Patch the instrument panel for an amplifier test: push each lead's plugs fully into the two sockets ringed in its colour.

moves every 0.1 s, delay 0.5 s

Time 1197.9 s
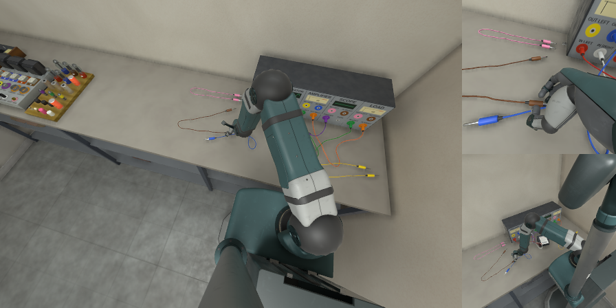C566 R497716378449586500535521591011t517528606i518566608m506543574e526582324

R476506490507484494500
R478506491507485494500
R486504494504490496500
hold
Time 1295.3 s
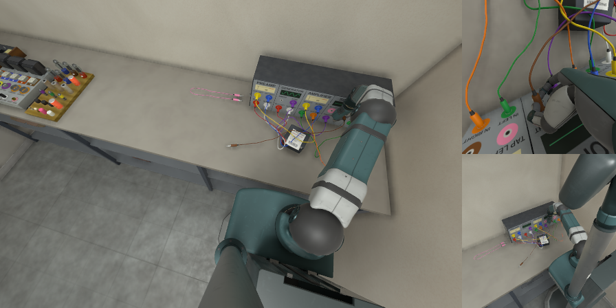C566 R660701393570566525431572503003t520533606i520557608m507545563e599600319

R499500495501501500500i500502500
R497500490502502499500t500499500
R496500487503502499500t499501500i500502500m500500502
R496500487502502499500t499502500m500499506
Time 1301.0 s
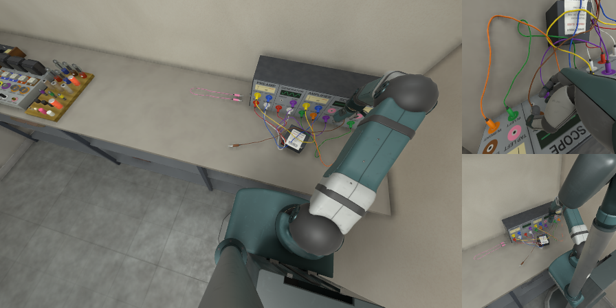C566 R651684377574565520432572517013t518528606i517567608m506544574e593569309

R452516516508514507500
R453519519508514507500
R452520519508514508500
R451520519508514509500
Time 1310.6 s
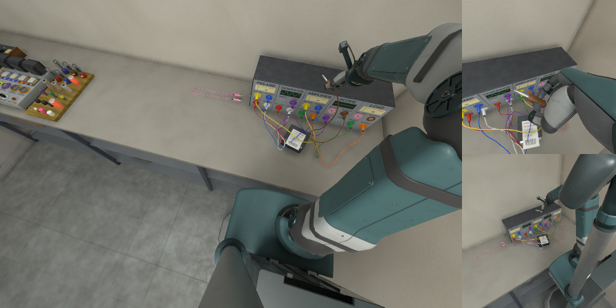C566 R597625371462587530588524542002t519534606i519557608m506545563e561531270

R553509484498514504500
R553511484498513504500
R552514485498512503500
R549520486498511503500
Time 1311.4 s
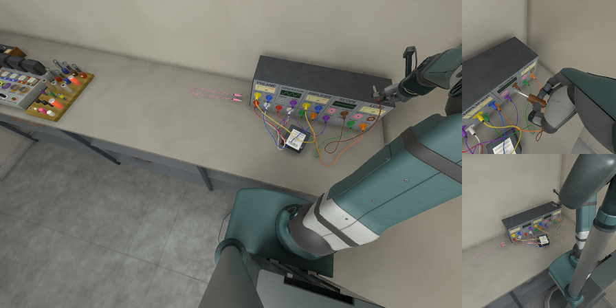C566 R640630360466586538593536502002t519534606i519557608m506545563e577537277

R532542496499508503500
R532543497499507504500
R532542501499506503500
R532536510499505503500
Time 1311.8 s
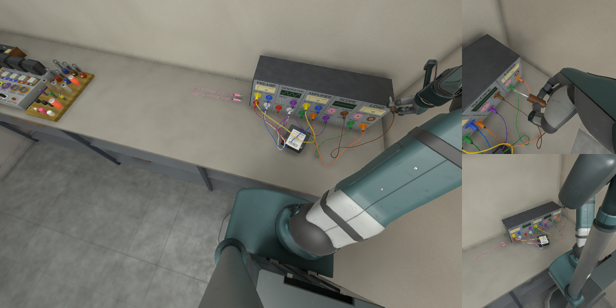C566 R659641356467585541590541487002t519534606i519557608m506545563e590545283

R531526521499503503500
R525511532499500501500
R518498539500498500500
R512493535501497499500
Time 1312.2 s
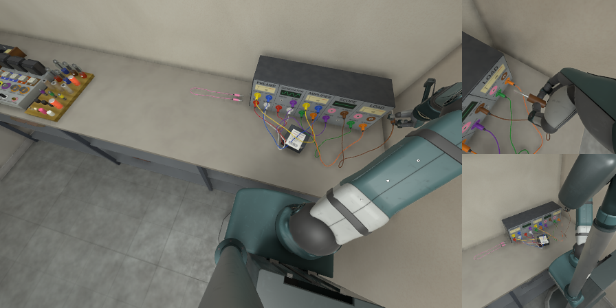C566 R673659355467584543586546476002t519534606i519557608m506545563e604559289

R508495527
R505497515501499499500
R502499506
hold
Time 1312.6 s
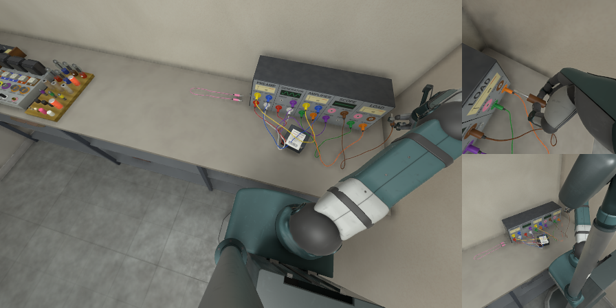C566 R685670363465584542582549471002t519534606i519557608m506545563e613578296

R499500500500500500500
hold
hold
hold
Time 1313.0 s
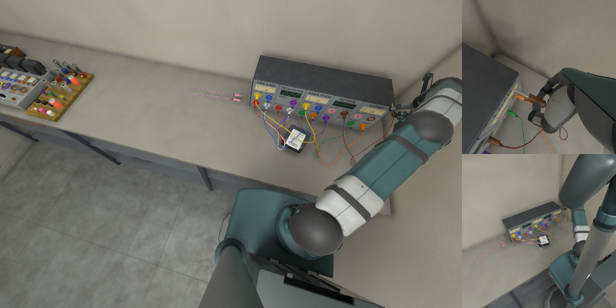C566 R689668374464584542583549474002t519534606i519557608m506545563e616592301

R500503500e500504500
R500509500e500510500
R500517500e500517500
R500522500e500522500
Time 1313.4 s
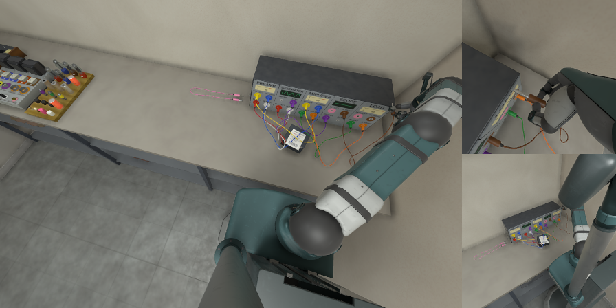C566 R689668374464584542583549474002t519534606i519557608m506545563e616592301

R500527500e501526500
R500527500e501526500
R500526500e501525500
R500524499e500523500
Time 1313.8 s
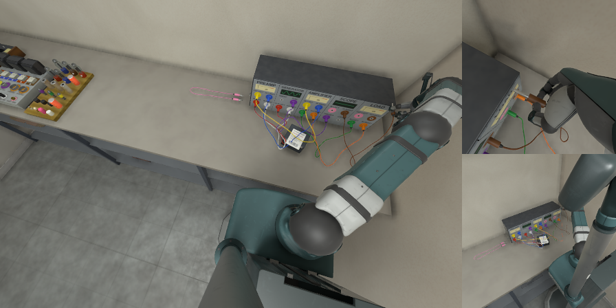C566 R689668374464584542584549474002t519534606i519557608m506545563e616592302

R500523499e500523500
R500523500e500524500
R500522500e500524500
R500522500e500523500
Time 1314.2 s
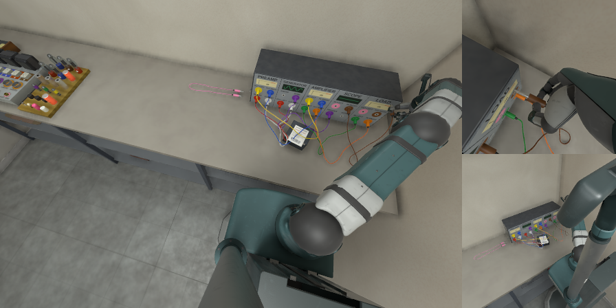C566 R689670374464584542583549474002t519534606i519557608m506545563e616593302

R500522500e500523500
R500521500e500522500
R500516500e500519500
R500508500e500512500
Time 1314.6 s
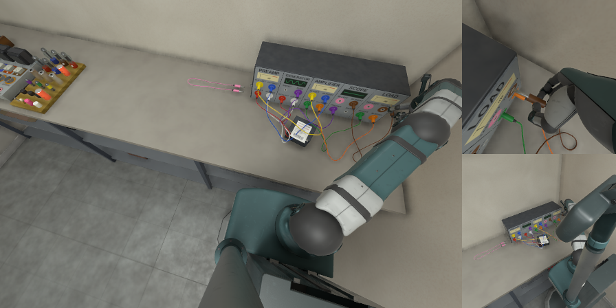C566 R689670374464584542584549474002t519534606i519557608m506545563e616593302

hold
hold
hold
hold
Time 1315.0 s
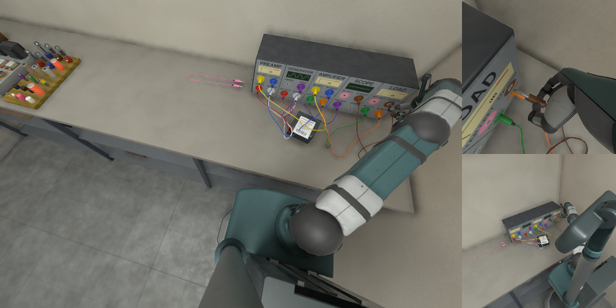C566 R689670374464584542583549474002t519534606i519557608m506545563e616593302

hold
R501501502
R502501505501501500500
R502501506
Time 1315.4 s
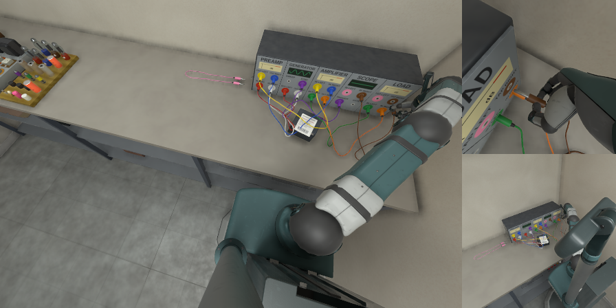C566 R689668374464584542584549474002t519534606i519557608m506545563e616592302

R502500505
R501500505
R501500505
hold
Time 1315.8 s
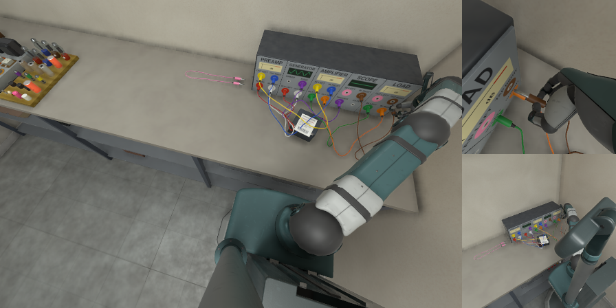C566 R690668375464583542583549474002t519534606i519557608m506545563e616594302

hold
hold
R500498503502498497500t501518489i504483489
R501497505504497494500t501519488i504482488
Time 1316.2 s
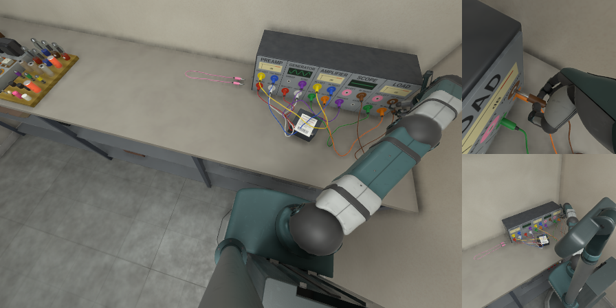C566 R690668377465583543583549474002t519534606i519557608m506545563e616597303

R500497506504497494500t501521487i504481487
R500498506503498495500
R501499507502499497500t501520488
R501499508i504480487
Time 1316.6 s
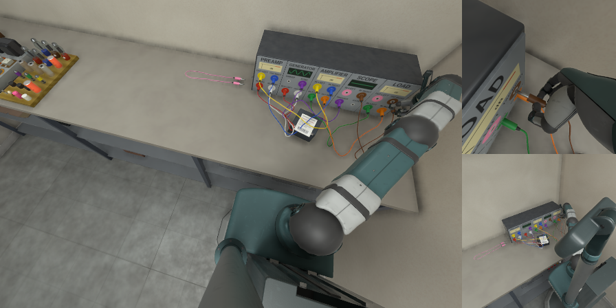C566 R691668378465583543584549474002t519534606i519557608m506545563e616598303

hold
hold
hold
R499499501t501516491i503484490
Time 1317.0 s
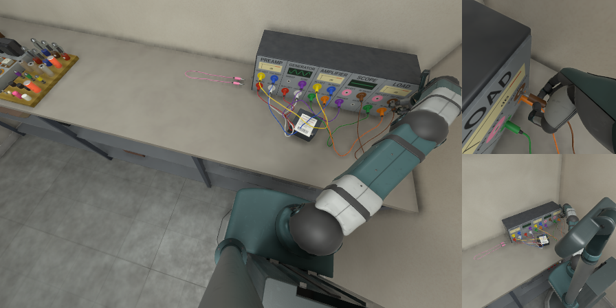C566 R691667380469584546588543480002t518535606i518557607m506545563e615592303

R499499499t500505497i501494497
R499499499t500499500i500501500
R499499499500501500500t499497500i499503500
R498500495501505501500t499496500i500503499
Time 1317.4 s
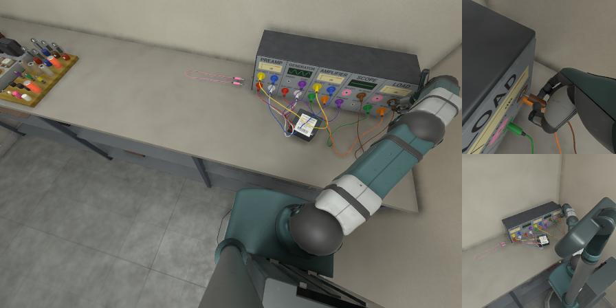C566 R691667381470583546588543480002t518535606i519557608m506545563e615594303

R497501490502509502500
R496501487503512503500i500501500
R496501487503512503500t500501500i500502500m500499505
R498501492502507502500m500499506
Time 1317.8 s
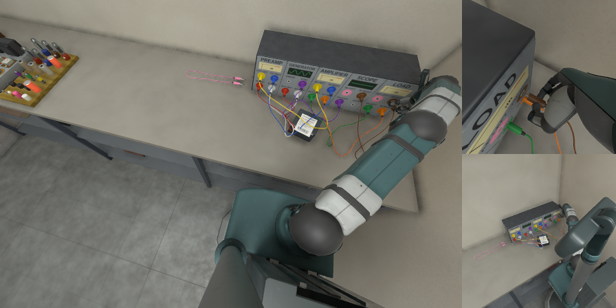C566 R691667381470583546588543480004t519533606i518559608m506545563e615593303

Rm500500506
Rm500500506
R500500500500500500500m500500505
Rm500500504
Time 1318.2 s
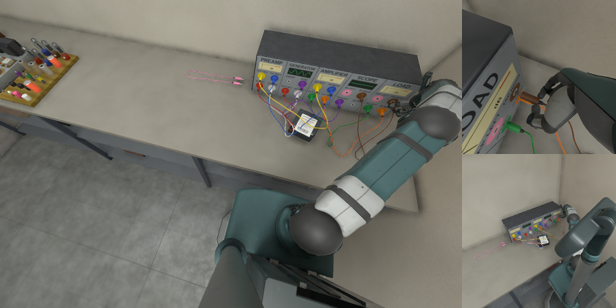C566 R690667377474581553583547470008t518530606i518561608m506545563e614587301

Rt499505500i500495500
hold
Rm500500501
Rt500502500i500495500
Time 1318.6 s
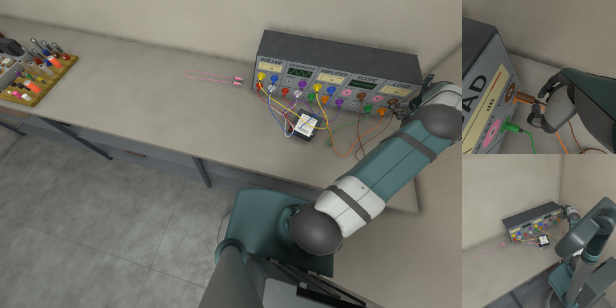C566 R690668376475580555581548467007t518531606i518563607m506544572e613584300

Ri500495500
R501500500t500501500
Rt500496500i500495500
Rt501501499i501498499
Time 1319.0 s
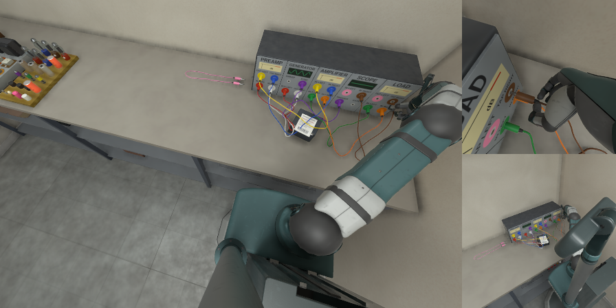C566 R690667376475580555581548467001t517535606i518559608m506544574e613584300

Rt501507496i501493496m500500497
Rt501513494i502490493
Rt501513493i502489493m500500497
R501499503m500500497
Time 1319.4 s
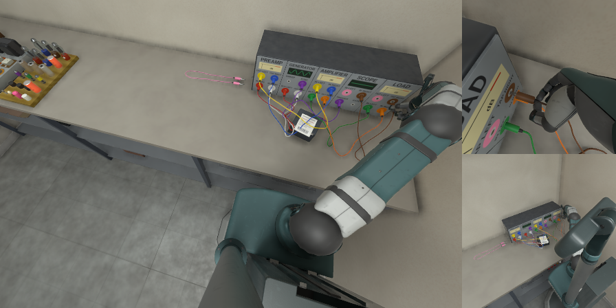C566 R690667376475580555581548467000t517536607i519555608m506544574e613584300

R502499506t502511494i501490494m500500497
R502499509t502509495i501491495m500500497
R502499511t502510495i501490494m500500497
R503499512t503511494i502489494m500500497
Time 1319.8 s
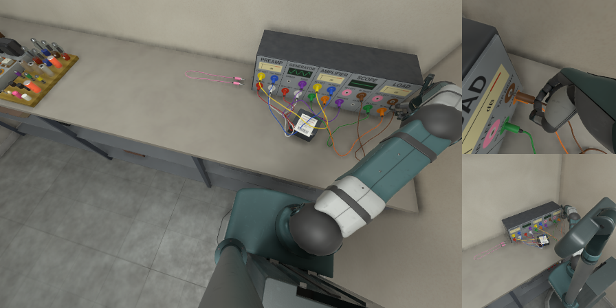C566 R690667376475580555581548467000t517537606i520553607m506544572e613584300

R503499514500499500500t503512494m500500497
R503500515i502488493m500500497
R503500513
hold
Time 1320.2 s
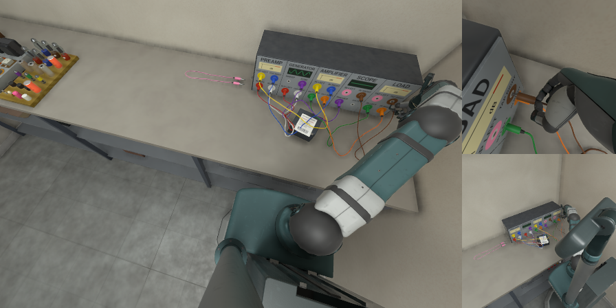C566 R691667378475580555581549467000t516537605i519553607m506544568e614586301

Rm500501499
hold
hold
R502499508t504511495i502491495
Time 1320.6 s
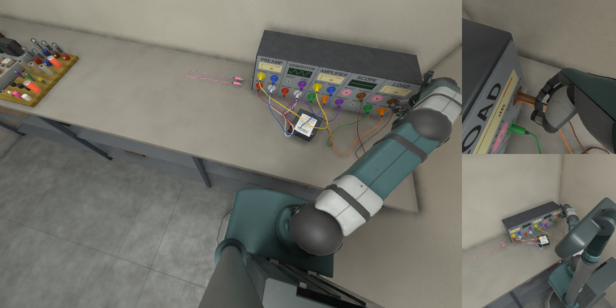C566 R692667380474580555581549467000t516537606i519553607m506544564e615590303

R501499504t503503499i500499498m500499504
R500499502500500499500t502494501i499510500m500498506
R500500500500500500500t502490502i499513501m500499510
R500500498t501489502i498513501
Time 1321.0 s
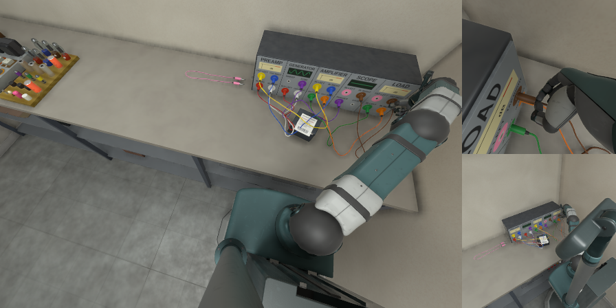C566 R692667381474579555581549467000t515537606i519553607m506545563e615591304

R500498496t502490502i499507501
R502492492500501500500t501497500i500502500
R504488489500502500500t500501499i500499500m500500501
R503491492
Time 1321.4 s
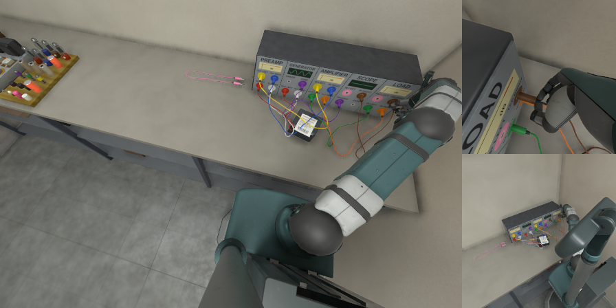C566 R691667380475579556581549467000t516536605i519558606m506543568e614589302

R501496497
hold
R499500501
hold
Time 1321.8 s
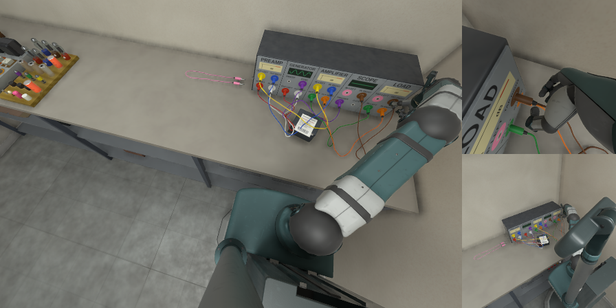C566 R692665377476579556581549466015t518526607i518567608m506544574e614587301

hold
R495497498t500497500i500503500
R490494497500499500500
R482492499500498500500
R474494502500497500500
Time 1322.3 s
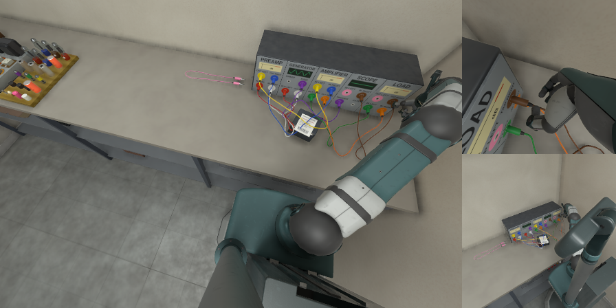C566 R692663376476579556580549465012t517528606i517566608m506543574e614584300

R466494505499493499500
R460493507499488498500
R455493508498485496500
R452493509498483496500
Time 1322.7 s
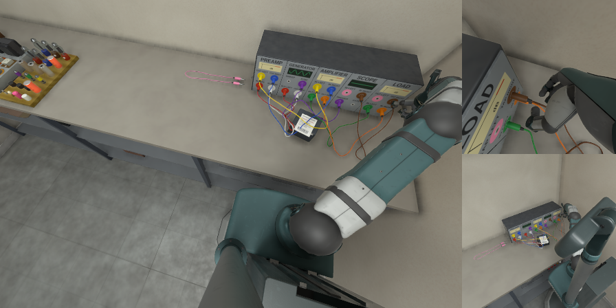C566 R688662376475579556581549466016t517525606i517569608m506543574e612579299

R451493510498482495500
R452493510498481495500
R452494510498481495500
R452494510498482495500
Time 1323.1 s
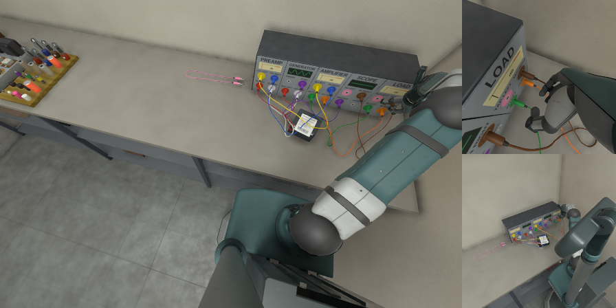C566 R672659378470581550586545478017t517525606i517569608m506543574e603567299

R452493510498482495500
R453493510498482495500
R453494510498482495500
R453494510498482495500
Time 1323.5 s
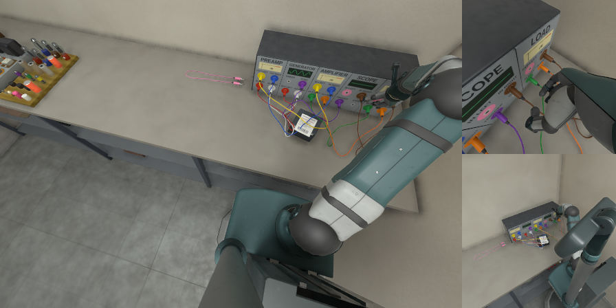C566 R654657381465584541592539499017t517525606i517569608m506543574e596560299

R454493510499482495500
R454494509499482495500
R454494509499482495500
R455494509499482495500
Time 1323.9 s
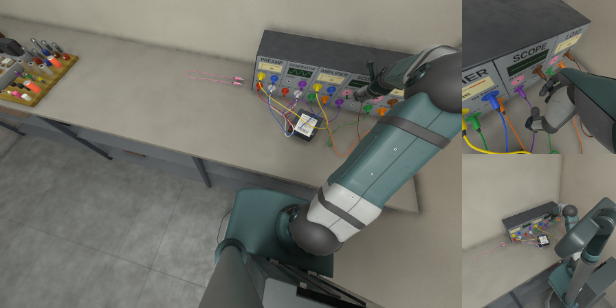C566 R635654384462588529592532522017t517525606i517569608m506543574e587553298

R455494509499482494500
R455494509500482494500
R454494509500482494500
R454494509500482495500
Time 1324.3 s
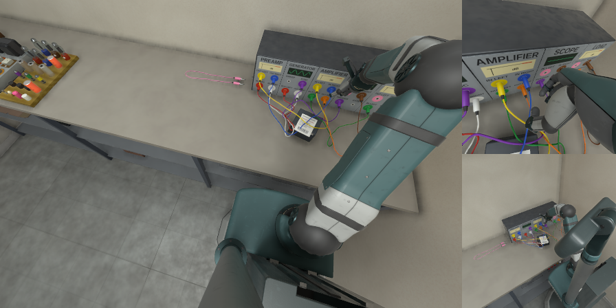C566 R616652387463591517585525546017t517525606i517569608m506543574e578548297

R455494509500482495500
R458495508500483495500
R473496505500489497500
R488498502
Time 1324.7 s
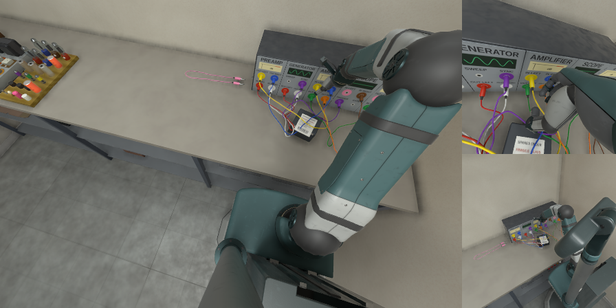C566 R598649390468594507572519567017t517525606i517569608m506543574e571545296

hold
hold
hold
hold
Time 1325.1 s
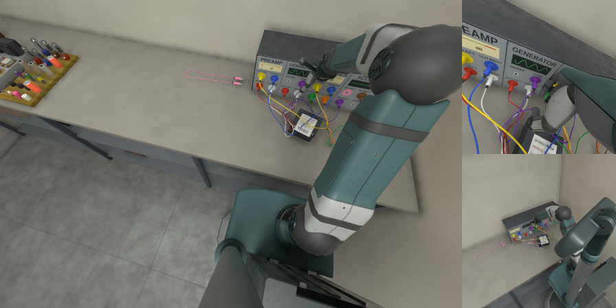C566 R581647393475597500554514583017t517525606i517569608m506543574e564543296

R483498503501493498500
R465496506501485495500
R456494507501482494500
R456494507501482494500
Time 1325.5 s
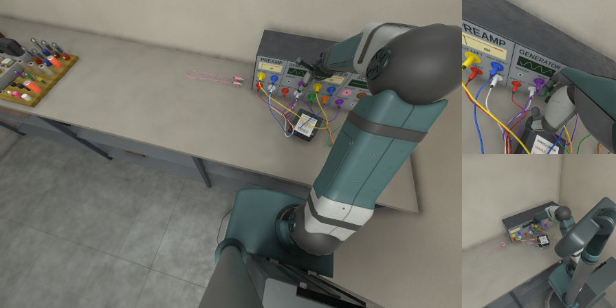C566 R579647393475597500553514583017t517525606i517569608m506543574e563543296

R456494508501482494500
R455494508501482494500
R454495507502482494500
R454495506502482494500
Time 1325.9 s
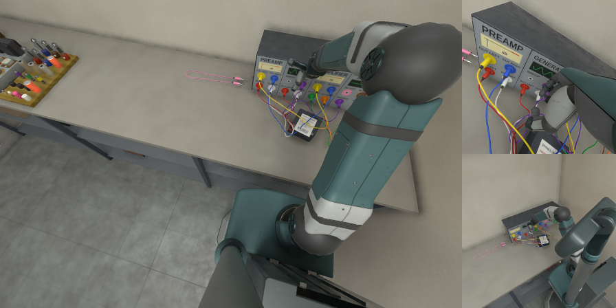C566 R570646394480598497542511590017t517525606i517569608m506543574e561543296

R454494507502482494500
R454494507502483494500
R454495507502483494500
R453494506503483494500
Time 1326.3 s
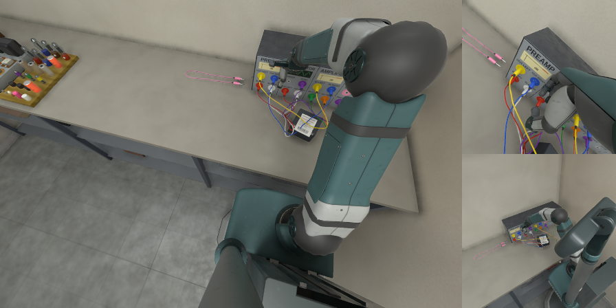C566 R553643398490599495517507598017t517525606i517569608m506543574e555543296

R453494506503482494500
R453495508504482494500
R453497513504483494500
R456499520504484494500
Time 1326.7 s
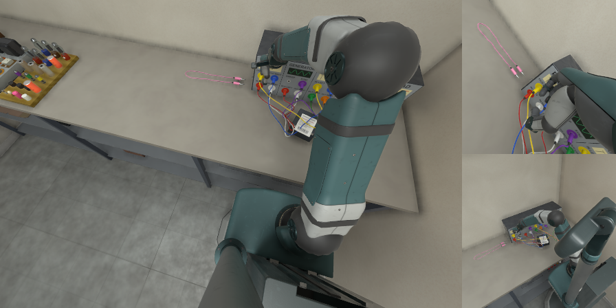C566 R534641400500600496492504600017t517525606i517569608m506543574e548543298

R468506532504486493500
R482512543504488493500
R496516549504493494500
R507518550503497496500
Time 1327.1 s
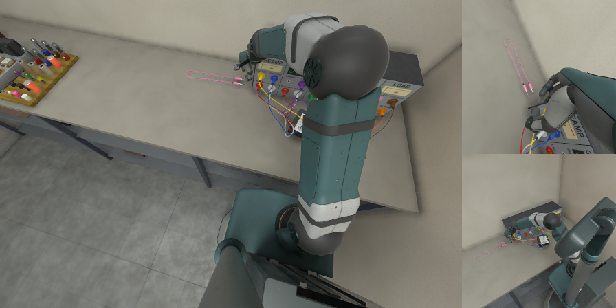C566 R516639404510600502466501594017t517525606i517569608m506543574e542545300

R513518550502501498500
R515518549502503500500
R514516544501503500500
R511513535501503500500
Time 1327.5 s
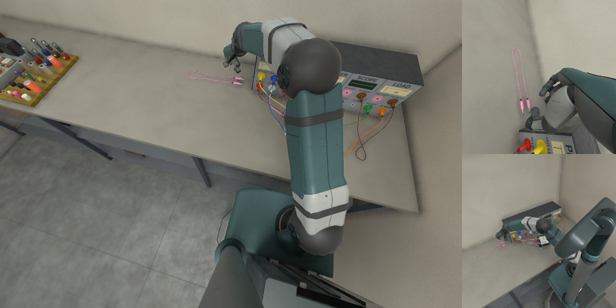C566 R505642419518598510448501586017t517525606i517569608m506543574e535555310

R508508520
hold
hold
hold
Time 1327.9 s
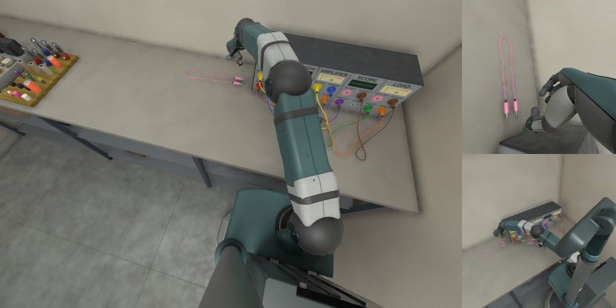C566 R509649439521597512449501586017t517525606i517569608m506543574e535577324

hold
R500504501e500504500
R500511500e500512500
R500519500e500520500
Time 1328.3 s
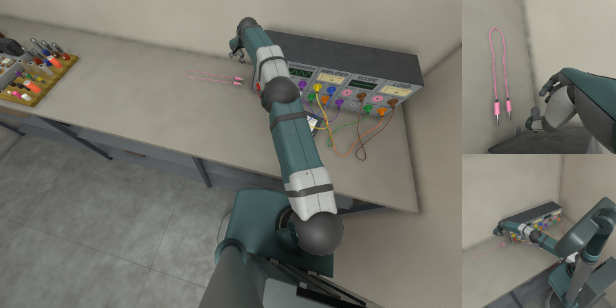C566 R512652447521597512451500587017t517525606i517569608m506543574e535594331

R500525500e500524500
R500528500e500525500
R500527500e500524500
R500522500e500521500
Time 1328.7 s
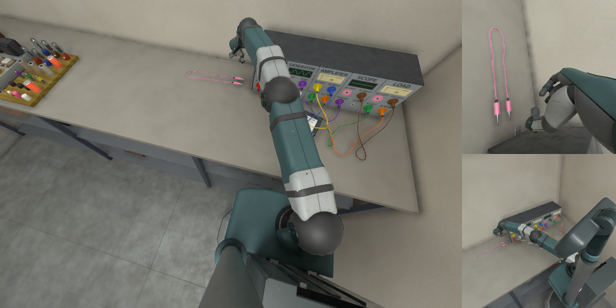C566 R511653447521597512451500587017t517525606i517569608m506543574e535594331

R500520500e500520500
R501519499e500520500
R501520500e500521500
R500517500e500520500
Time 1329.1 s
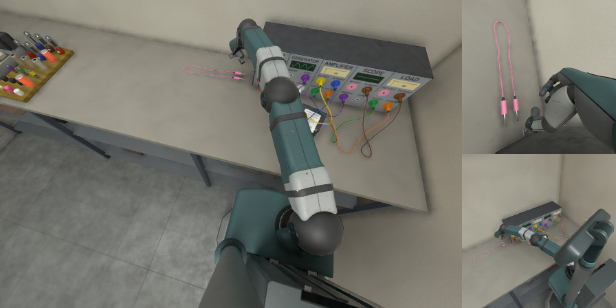C566 R511654447521597512451500587017t517525606i517569608m506543574e535593331

R500511500e500515500
Re500507500
hold
hold
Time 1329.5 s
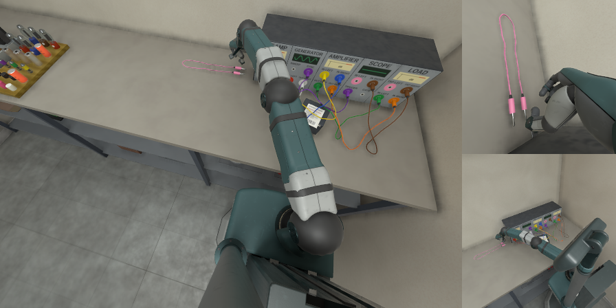C566 R512654447521597512451500587017t517525606i517569608m506543574e535593331

hold
hold
R500515499499502501500
R500528499499503502500
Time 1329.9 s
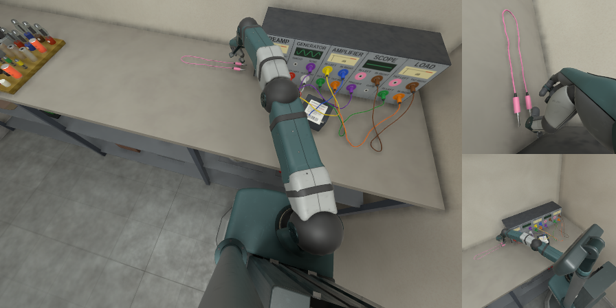C566 R512652447521597512451500587017t517525606i517569608m506543574e535594331

R500532500
R500527500500501501500
R500522500
R500516500
R500512500
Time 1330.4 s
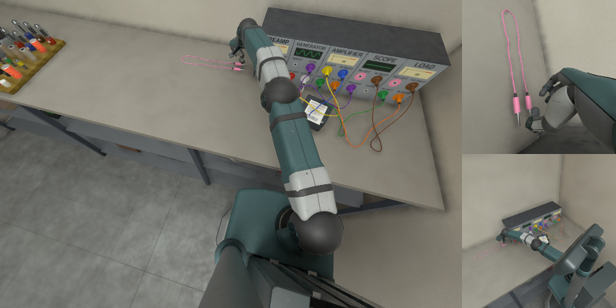C566 R512656447520597511452500588017t517525606i517569608m506543574e535596331

R500508500
R500504500
hold
hold
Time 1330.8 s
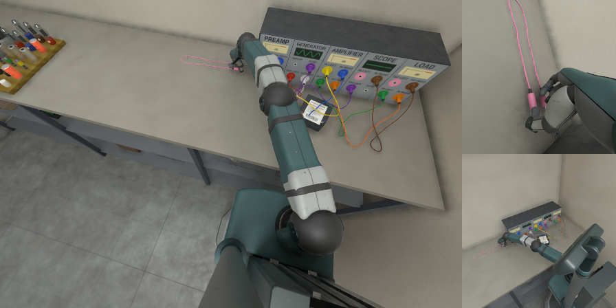C566 R511667447519598510454500589017t517525606i517569608m506543574e535601332

R500501500
Ri499501500
hold
Ri499501501
